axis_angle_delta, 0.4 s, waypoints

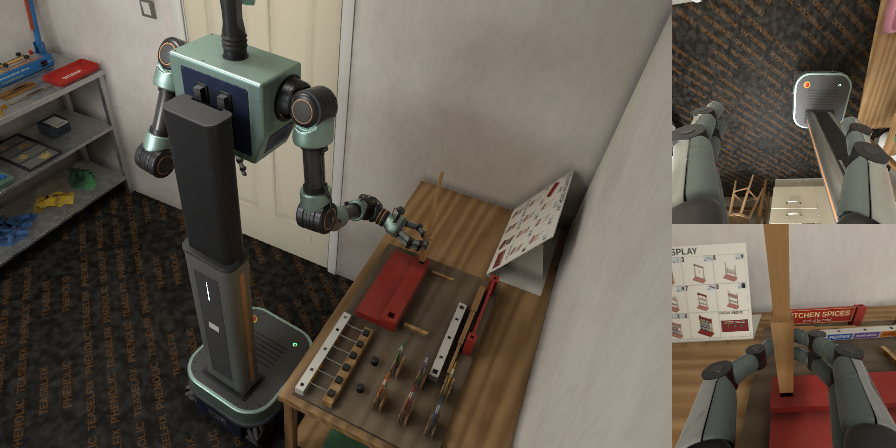R 329 -524 150, 8 -98 -20, -100 -8 0, 14, tips 0 -16 145, 12 15 146, -12 15 146. L 242 256 185, 0 4 -100, -5 -100 -4, 126, tips 0 75 145, 12 -74 147, -12 -74 147. Base. Camera -925 -911 1329, 65 38 -66, 54 -84 5

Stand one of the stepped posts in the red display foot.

right position: 0.0 0.0 -1.6; rotation: 0.11 0.03 -0.99 0.2; gripper: 0.0; thumb: 0.0 1.9 -0.9; index: 0.0 -1.5 -0.6; middle: 0.0 -1.5 -0.6
left position: 0.0 0.0 0.0
base: 0.0 0.0 0.0
